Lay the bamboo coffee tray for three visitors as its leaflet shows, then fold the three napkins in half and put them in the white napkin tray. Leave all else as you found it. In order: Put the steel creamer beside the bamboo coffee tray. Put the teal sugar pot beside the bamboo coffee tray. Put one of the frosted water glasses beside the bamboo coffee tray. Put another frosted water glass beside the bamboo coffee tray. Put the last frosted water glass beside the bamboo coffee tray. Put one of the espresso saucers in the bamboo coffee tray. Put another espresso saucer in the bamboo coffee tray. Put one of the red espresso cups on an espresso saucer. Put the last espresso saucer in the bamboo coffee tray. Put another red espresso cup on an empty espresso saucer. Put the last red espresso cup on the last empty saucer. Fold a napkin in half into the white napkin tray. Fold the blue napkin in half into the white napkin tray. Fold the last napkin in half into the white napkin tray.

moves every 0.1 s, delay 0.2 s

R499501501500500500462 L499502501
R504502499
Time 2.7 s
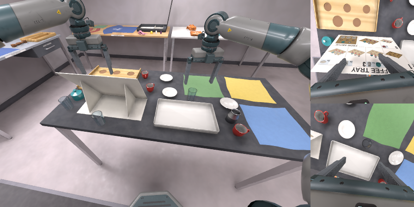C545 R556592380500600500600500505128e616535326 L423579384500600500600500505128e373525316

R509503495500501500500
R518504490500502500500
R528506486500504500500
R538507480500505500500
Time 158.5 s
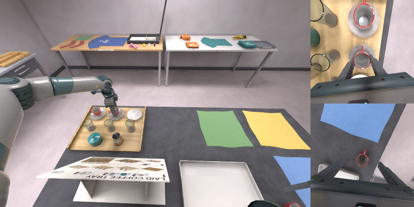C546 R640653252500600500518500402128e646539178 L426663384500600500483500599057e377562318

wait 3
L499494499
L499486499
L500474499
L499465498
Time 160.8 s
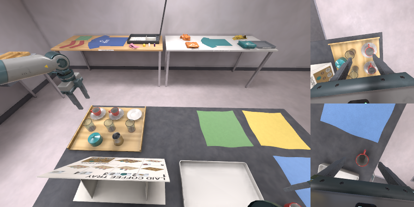C546 R641653252500600500518500402128e646539178 L388626373500600500502500600082e351545294

hold
hold
hold
hold
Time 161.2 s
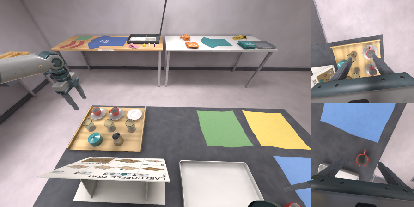C546 R641653252500600500518500402128e646539178 L385625372500600500503500600082e350544292

R498505498500500500494
R498511498
R498518498500500500494e510515515
R498523499
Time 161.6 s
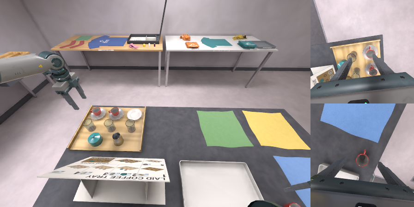C546 R641654252500600500518500402122e646539179 L385625372500600500503500600082e350544292

R498525498500500500494
R498525498
R499522499500500500494
R499517498
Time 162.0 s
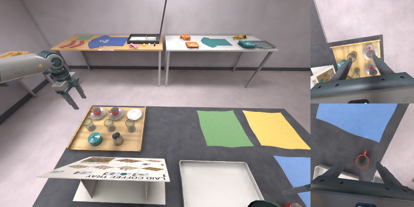C546 R640659252500600500518500402110e648542181 L385624372500600500503500600082e350543292

R499510499500500499494
hold
R499502498500500500494
hold
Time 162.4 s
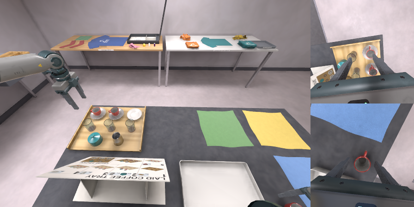C546 R640665252500600500518500402098e650544184 L385624372500600500503500600082e350543292

R499500498500500500494
R499500499
hold
hold
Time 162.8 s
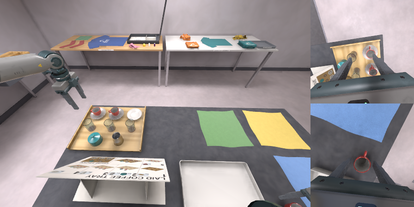C546 R640666251500600500518500402086e650544184 L385624372500600500503500600082e350543292

R499500499500501500495
hold
R499500499500500500495
hold
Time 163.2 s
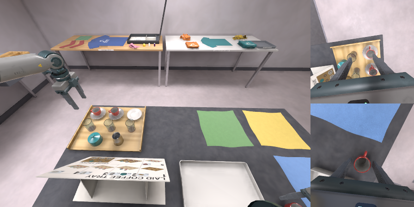C546 R640666252500600500518500402081e650544184 L385624372500600500503500600082e350543292

R499500499500500500495
hold
R499500498500500500495
hold
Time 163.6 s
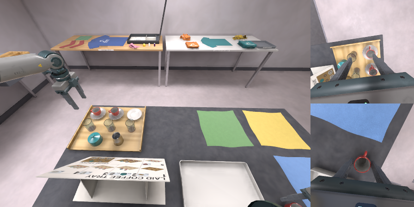C546 R640666252500600500518500402071e650544184 L385624372500600500503500600082e350543292

R499500498500500500495
hold
R499500499500500500495
hold
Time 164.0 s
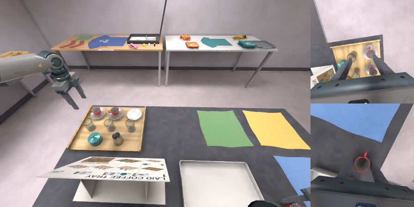C546 R640666251500600500518500402061e650544184 L385624372500600500503500600082e350543292

R499500499501500500495
hold
hold
hold
